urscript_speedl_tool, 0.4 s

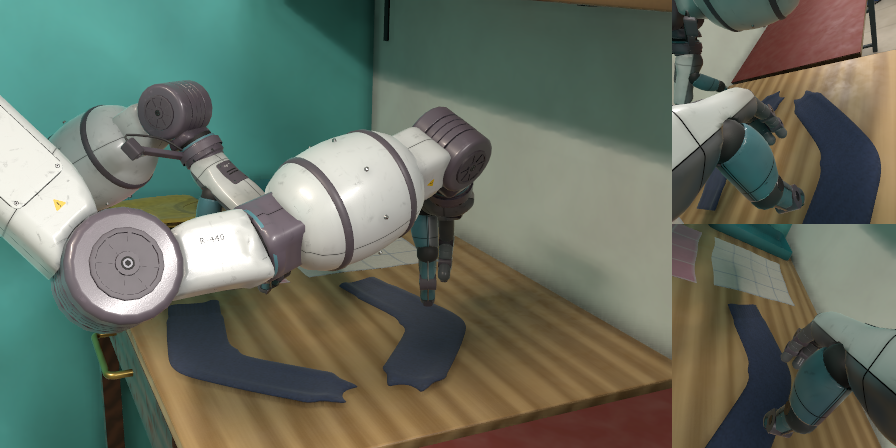R 146 450 1148, 0 100 -1, 20 1 98, 78, tips 21 9 153, 30 107 155, 6 107 154. L -134 435 1129, 1 100 1, -88 0 47, 78, tips 22 -9 153, 30 -108 155, 6 -107 154. Base. Camera 543, 0 30 95, 100 -1 0

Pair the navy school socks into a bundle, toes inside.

speedl(in_tool([-0.013, 0.038, 0.046, 0.00, 0.00, -0.56]), a=5) # right
rq_move(88) # right
set_thumb([0.000, 0.000, 0.000]) # right
set_index([0.000, 0.000, 0.000]) # right
set_middle([0.000, 0.000, 0.000]) # right
speedl(in_tool([0.174, -0.073, 0.067, -0.01, 0.01, 0.45]), a=5) # left
rq_move(88) # left
set_thumb([0.000, 0.000, 0.000]) # left
set_index([0.000, 0.000, 0.000]) # left
set_middle([0.000, 0.000, 0.000]) # left
set_base([0.000, 0.000, 0.000])
